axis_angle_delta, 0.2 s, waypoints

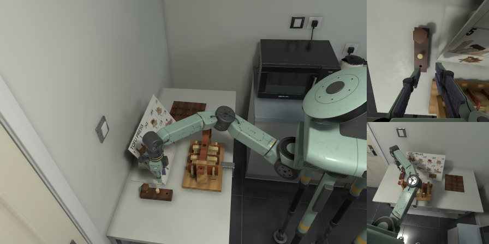R 793 186 138, -1 -1 -100, 25 -97 0, 34. Base. Camera 368 864 1227, 28 -67 -69, -94 -32 -7

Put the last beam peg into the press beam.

position: 1.2 2.3 -1.3; rotation: 0.41 -0.91 0.01 0.6
base: 0.0 0.0 0.0
